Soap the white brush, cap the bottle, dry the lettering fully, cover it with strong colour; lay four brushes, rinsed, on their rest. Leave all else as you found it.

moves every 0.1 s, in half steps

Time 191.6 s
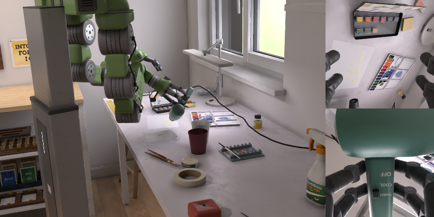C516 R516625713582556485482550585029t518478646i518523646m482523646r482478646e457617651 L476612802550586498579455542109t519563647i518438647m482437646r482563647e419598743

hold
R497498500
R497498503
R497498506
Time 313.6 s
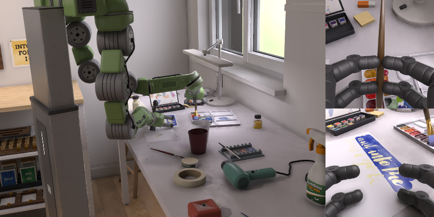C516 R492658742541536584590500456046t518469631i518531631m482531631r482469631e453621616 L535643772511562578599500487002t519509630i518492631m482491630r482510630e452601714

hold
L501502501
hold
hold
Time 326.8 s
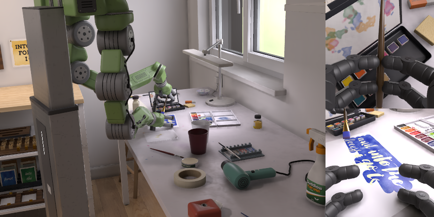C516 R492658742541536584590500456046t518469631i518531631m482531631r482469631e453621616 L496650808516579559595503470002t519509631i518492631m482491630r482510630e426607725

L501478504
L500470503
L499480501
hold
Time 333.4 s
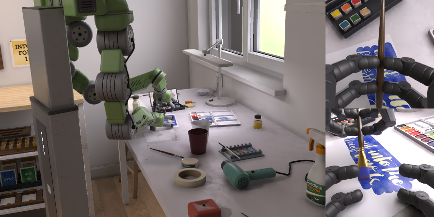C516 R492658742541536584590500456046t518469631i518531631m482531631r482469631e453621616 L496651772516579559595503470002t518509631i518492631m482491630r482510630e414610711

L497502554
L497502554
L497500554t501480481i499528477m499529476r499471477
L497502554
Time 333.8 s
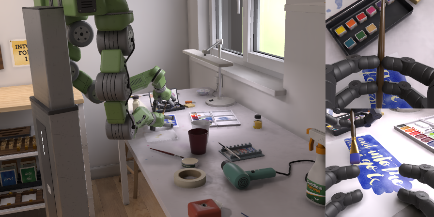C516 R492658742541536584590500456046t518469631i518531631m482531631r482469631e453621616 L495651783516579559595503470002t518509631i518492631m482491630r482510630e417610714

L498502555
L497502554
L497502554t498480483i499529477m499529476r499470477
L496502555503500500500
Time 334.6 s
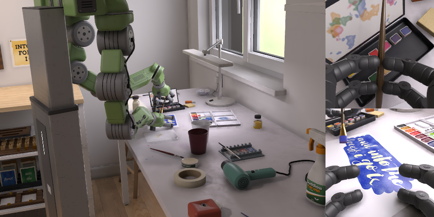C516 R492658742541536584590500456046t518469631i518531631m482531631r482469631e453621616 L494651805515579559596503471002t517510631i518492632m482491630r482510630e423609722

L500496517
L500488508
L501478504t502479481i499528477m499529476r499471477
L500472503
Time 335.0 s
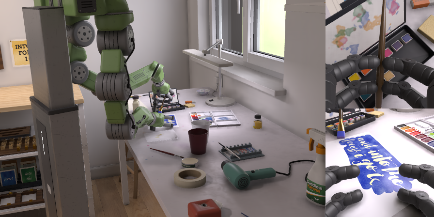C516 R492658742541536584590500456046t518469631i518531631m482531631r482469631e453621616 L494648807516579560595503471002t518510631i518492632m482491630r482510630e424608723

L501482501
L501494501
Rm500507502 Lt498480483i499528479m499529476r499470476
hold
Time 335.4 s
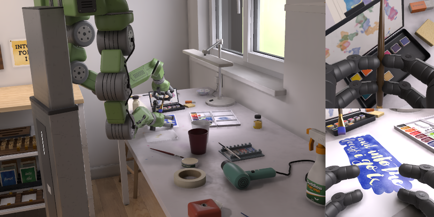C516 R492658742541536584590500456046t518469631i518531631m482531631r482469631e453621616 L494645807516579560595503470001t521509630i518492630m482491630r482510630e424607723

R501526496
R501518496
R501506496 L499502501
R501488496
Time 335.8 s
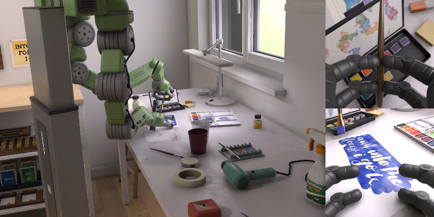C516 R492658742541537583590500456046t518469631i518531631m482533632r482465632e453621615 L494645808516579560595503470001t520509631i518492631m482491630r482510630e424607723

R501470496r500489502
R503456497501502499500m500499500r500500499
R506456492m500495498r500511497
R510462487497504500500m500494498r500513497
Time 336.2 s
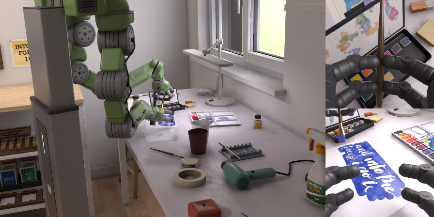C516 R493651741542538583589500455045t518469631i518531631m482536632r482458633e452620614 L494645808516579559595503470002t520509631i518492631m482491630r482510630e424607723

R516466482496506499500r500511498 L500498497
R521468473494506500500r500506499 L500492497
R527466468494508500500t500500501 L500482497
R534468460492512500500t500501500 L499470493
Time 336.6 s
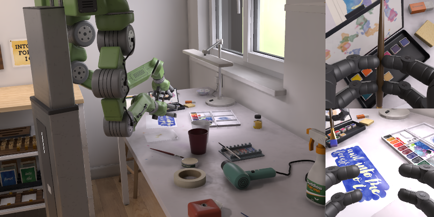C516 R498644736546541579587498451046t518469631i518531631m482532631r482469631e451617611 L494644808516579559595503470002t520509631i518492631m482491630r482510630e424607723

R541468453490514499500t500500499 L496462487503502497500
R547466445489514500500 L497458477506502497500
R552466436489518500500 L496460465508504497500
R558466428487522501500t500500501 L493464448513506493500
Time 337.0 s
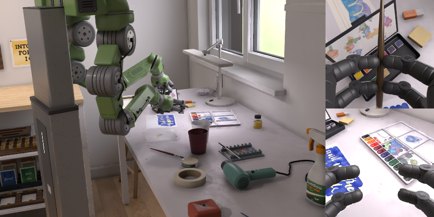C516 R509637724554547570581494442045t518469630i518531631m482531631r482469631e449614608 L493635803518576562595503469002t520509631i518492631m482491630r482510630e421606720

R562464421486526503500t500500501 L492468432517508492500
R561462414484530507500 L490470417521508490500
R561462408483532511500 L489472404524510487500
R558462405484536516500e494490517 L489474398525510489500
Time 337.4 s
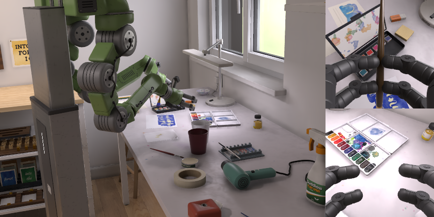C516 R522629705563558552569491428045t518469631i518531631m482531631r482469631e445610607 L492628785529564571593500462002t520509631i518492631m482491630r482510630e407609709

R552460405486542517500e501492524 L489474398525510489500
R548462404487546518500 L489476404525508489500
R544462402487550518500 L490478408525508489500
R543462401489554520500 L492480415524508490500
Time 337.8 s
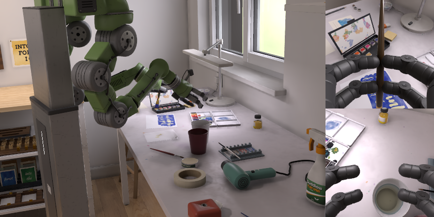C516 R533621683567570526544491410045t518469631i518531631m482531631r482469631e446607613 L490622764538547580590501456002t520509631i518492631m482491630r482510630e391610706

R545460401490556518500 L493480425520506492500
R550456405491552517500 L496486445514504494500
R551452412494548517500e552474550 L499494465510502496500e497502508
R555448425499540516500 L499498482
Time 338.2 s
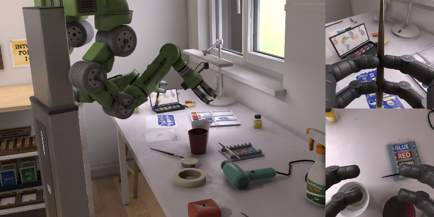C516 R543612662560580498509491401045t518469631i518531631m482531631r482469631e453601622 L489618752543535583588501453002t520509631i518492631m482491630r482510630e386609710

R560448441504530516500e576478545 L500500494503500500500
R561448459508518517500e589480541 Le500498500
R561446473513506516500e592470530 Le500496500
R558448485518498516500e588462517 Le500500500
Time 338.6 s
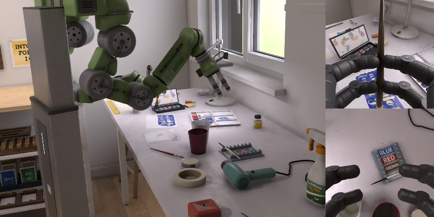C516 R556601652549587495496497400045t518469631i518531631m482531631r482469631e471596630 L489618751543534583588502453002t520509631i518492631m482491630r482510630e387609711

R554454492520494514500
R541464499516492510500
R525474500513492507500
R511486500
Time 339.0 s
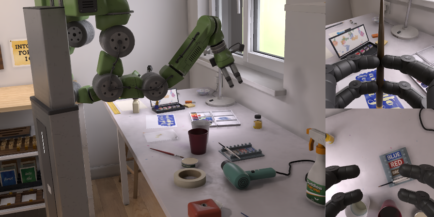C516 R565593652540591509501509400045t518469631i518531631m482531631r482469631e485587631 L489618751543534583588502453002t520509631i518492631m482491630r482510630e387610711

hold
hold
R497498500
B500500499
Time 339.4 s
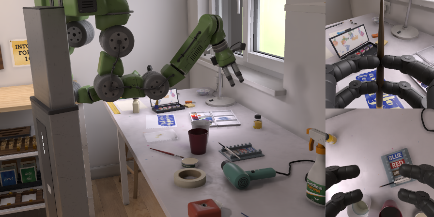C516 R566593652541591510501510401045t518469631i518531631m482531631r482469631e485587631 L489618751543534583588502453002t520509631i518492631m482491630r482510630e387610711

Lt499480482m500529474r500470475 B503500492
B509499479
B515499464
L503502500 B520498451
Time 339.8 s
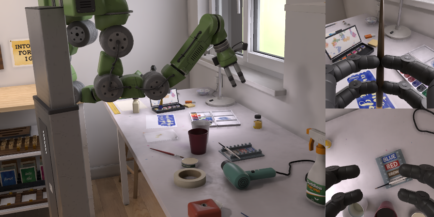C516 R568592644542591507495510401045t518469631i518531631m482531631r482469631e487587628 L497618748548534581585502448001t519509631i518492631m482491630r482510630e393610713

B524497440
B527497434
B529497430
B529497429
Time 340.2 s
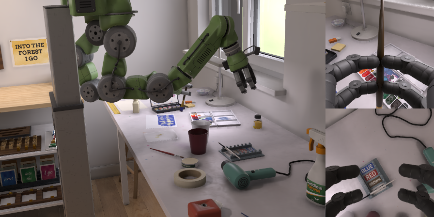C516 R574593618542591499476510403045t518469631i518531631m482531631r482469631e491587618 L525618734563534570574502432001t519509631i518492631m482491630r482510630e415610720

B527496431
B524497438
B521498448
B516499460
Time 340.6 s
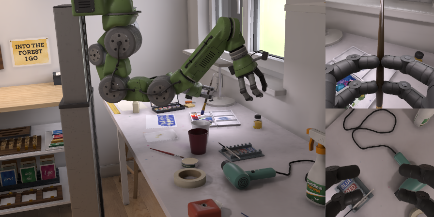C516 R575593592541591491458510410045t518469631i518531631m482531631r482469631e492587608 L548618715575534557560502420001t519509631i518492631m482491630r482510630e438610723

B511499474
B505499489
hold
hold
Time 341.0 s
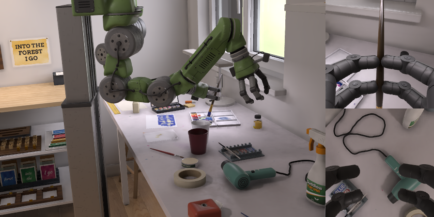C516 R574593585540591489454510412045t518469631i518531631m482531631r482469631e493587605 L553618709578534553556502417001t519509631i518492631m482491630r482510630e444610722

hold
hold
hold
hold
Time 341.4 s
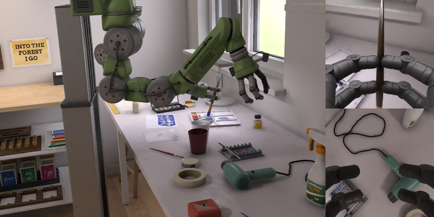C516 R574593585540591489454510412045t518469631i518531631m482531631r482469631e493587605 L553618710578534553556502417001t519509631i518492631m482491630r482510630e444610722

hold
hold
L486494494500498497500
L472490486501496496500
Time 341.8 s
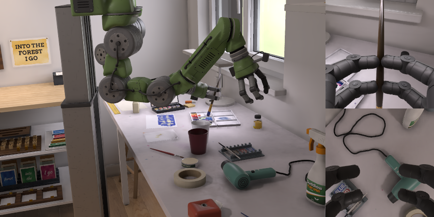C516 R574593585540591489454510412045t518469631i518531631m482531631r482469631e493587605 L552618709578533553556502417001t519509631i518492631m482491630r482510630e444610723

L452484474504498496500
L439476462506500494500e511500525
L438468449507502496500i501528479m501529475r501470475e523502520
L445464439507506499500e531498506
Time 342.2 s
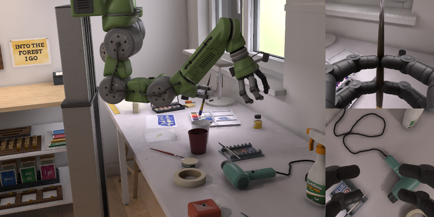C516 R574593585540591489454510412045t518469631i518531631m482531631r482469631e493587605 L540613701579528554556503417001t519509631i518492631m482491630r482510630e446609728

L468468431503508500500
L489482426497506500500t498480481i501528479m501529474r501470475
L504508436494502500500
L513532451493498499500i501528479m501529475r501470475
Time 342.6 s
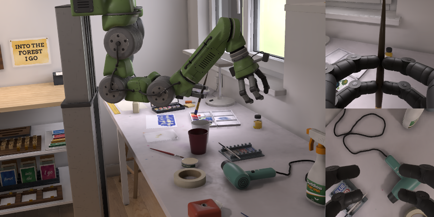C516 R574593585540591489454510412045t518469631i518531631m482531631r482469631e493587605 L537610686581529551552502415002t516511631i518492631m482491630r482510630e453610721

L509554472t503479482i501527480m501529475r501471476
L503566489i501526481m501529475r501471476
L499566499
L499558501
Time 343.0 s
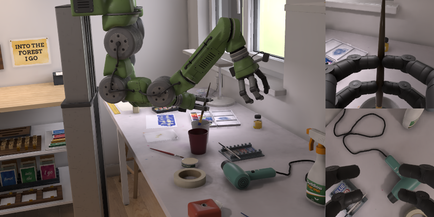C516 R574593585540591489454510412045t518469631i518531631m482531631r482469631e493587605 L539623682581529551554500416002t520510631i518492631m482491630r482510630e455613719

L499544501t498479481i501527480m501529475r501470475
L497526500
L497512500
hold
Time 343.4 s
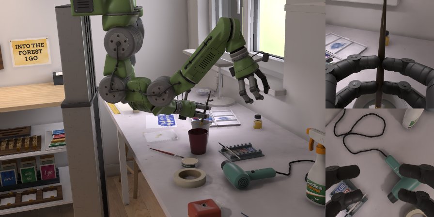C516 R574593585540591489454510412045t518469631i518531631m482531631r482469631e493587605 L539630682581529551553500415002t516510631i518493631m482491630r482510630e454614719

hold
hold
hold
hold
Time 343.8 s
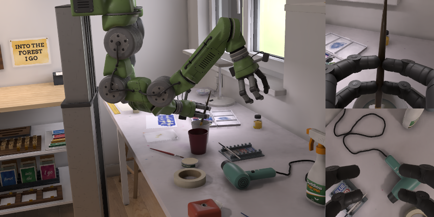C516 R574593585540591489454510412045t518469631i518531631m482531631r482469631e493587605 L539630682581529551553500415002t515510632i518493631m482491630r482510630e454614719

L497496500
hold
L497498500
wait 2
L487498516
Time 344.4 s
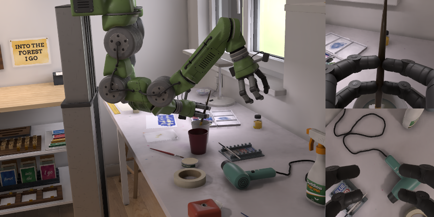C516 R574593585540591489454510412045t518469631i518531631m482531631r482469631e493587605 L538629682581529551553500415002t515510632i518493631m482491630r482510630e454614719

L479498524
L482500499
L492500466t504479480i500526481r500471476
L517498463
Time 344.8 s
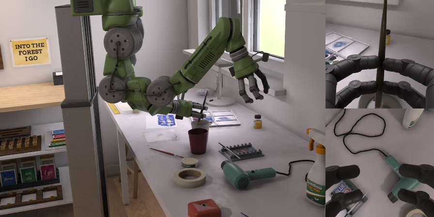C516 R574593586540591489454510412045t518469631i518531631m482531631r482469631e493587605 L535629681581529551553500415002t517510631i518493631m482491630r482510630e455614720

L538498482
L531500514t498479481i500526482
L510498541
L479498541
